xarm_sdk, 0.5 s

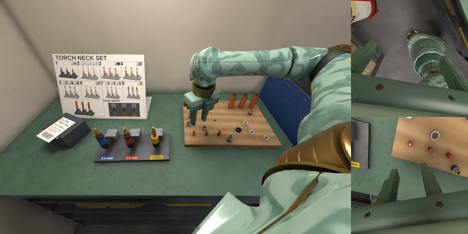R 389 -359 138, 0 0 -100, -18 -98 0, 38. L 383 290 299, 0 0 -100, 0 -100 0, 110. Base. Head -40 44. Camera 156 -53 512, 55 -46 -69, -64 -77 0
right.set_servo_cartesian([388.6, -359.0, 137.8, 180.0, 0.1, -10.5])
right.set_gripper_position(292)
left.set_servo_cartesian([382.9, 290.1, 298.5, 179.9, 0.0, 0.1])
left.set_gripper_position(850)
base.move(0.0, 0.0, 0.0)
head.move(-40.0, 43.9)

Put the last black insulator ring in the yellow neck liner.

right.set_servo_cartesian([337.3, -463.1, 91.4, 179.3, 0.6, -22.4])
left.set_servo_cartesian([383.0, 290.4, 298.4, 179.9, 0.0, 0.1])
base.move(0.0, 0.1, 0.0)
